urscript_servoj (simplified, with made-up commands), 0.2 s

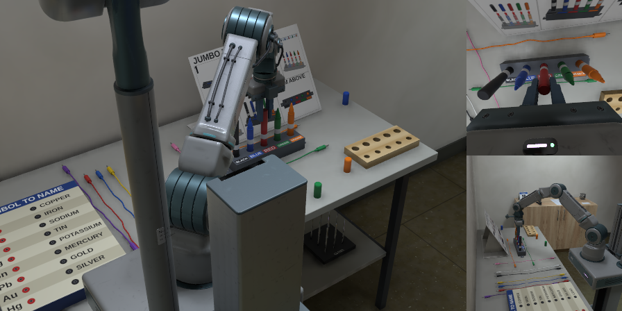R joints 56 50 12 76 -11 55 -40, 462 -471 143, 0 0 -100, -4 -100 0, 20. Torso joints 550. Base. Camera -733 430 1055, 68 -45 -58, -56 -83 -2
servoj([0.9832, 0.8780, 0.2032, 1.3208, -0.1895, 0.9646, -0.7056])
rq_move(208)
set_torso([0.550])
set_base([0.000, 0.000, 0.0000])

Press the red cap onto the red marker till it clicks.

servoj([0.9811, 0.8820, 0.2022, 1.3239, -0.1892, 0.9622, -0.7042])
rq_move(255)
set_torso([0.549])
set_base([0.000, 0.000, 0.0005])
